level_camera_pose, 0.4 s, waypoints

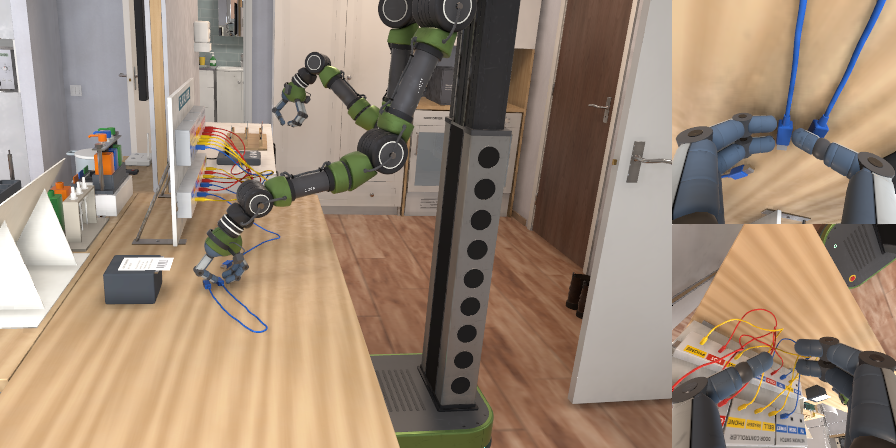R -154 349 2111, -18 94 -29, 84 -1 -54, 21, tips 0 -19 129, 12 19 130, -12 18 131. L -256 621 1389, -11 97 19, -84 1 -54, 14, tips 0 16 128, 12 -15 130, -12 -16 130. Base. Camera 1429, 1 31 95, 100 -5 0
R461587778482594471584499446021t500500500i500500500m500500500 L436655597489597519416501446014t500500500i500500500m500500500 B500500500

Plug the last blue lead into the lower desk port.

Ri500501500m500501500 L436657597489597519416501446018t500502501i500499501m500499501
